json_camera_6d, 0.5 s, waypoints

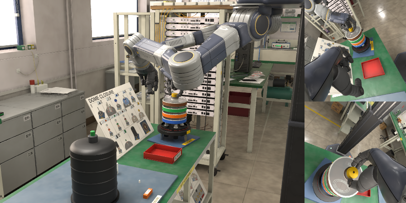R 112 -40 1632, 0 97 25, 80 15 -58, 34, tips 15 22 124, 24 72 126, 7 72 125, -10 39 64, -21 39 59. L 8 -32 1321, 14 97 22, -22 24 -94, 29, tips 16 -16 107, 16 -78 107, 6 -44 74, -10 -40 66, -22 -39 60. Base. Camera 611, 0 -97 -25
{"right": {"position": [0.112, -0.040, 1.632], "rotation": [0.599, -0.202, 0.775, 0.801, 0.152, -0.580], "gripper": 0.034, "thumb": [0.015, 0.022, 0.124], "index": [0.024, 0.072, 0.126], "middle": [0.007, 0.072, 0.125], "ring": [-0.010, 0.039, 0.064], "little": [-0.021, 0.039, 0.059]}, "left": {"position": [0.008, -0.032, 1.321], "rotation": [0.965, -0.084, -0.247, -0.220, 0.242, -0.945], "gripper": 0.029, "thumb": [0.016, -0.016, 0.107], "index": [0.016, -0.078, 0.107], "middle": [0.006, -0.044, 0.074], "ring": [-0.010, -0.040, 0.066], "little": [-0.022, -0.039, 0.060]}, "base": [0.000, 0.000, 0.000]}

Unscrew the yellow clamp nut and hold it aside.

{"right": {"position": [0.112, -0.041, 1.632], "rotation": [0.990, 0.039, -0.135, -0.141, 0.249, -0.958], "gripper": 0.034, "thumb": [0.015, 0.022, 0.124], "index": [0.024, 0.071, 0.126], "middle": [0.006, 0.071, 0.125], "ring": [-0.010, 0.040, 0.066], "little": [-0.021, 0.039, 0.059]}, "left": {"position": [0.009, -0.032, 1.321], "rotation": [0.965, -0.084, -0.247, -0.220, 0.241, -0.945], "gripper": 0.030, "thumb": [0.016, -0.016, 0.107], "index": [0.016, -0.078, 0.107], "middle": [0.006, -0.044, 0.074], "ring": [-0.010, -0.040, 0.066], "little": [-0.021, -0.039, 0.060]}, "base": [0.000, 0.000, 0.000]}
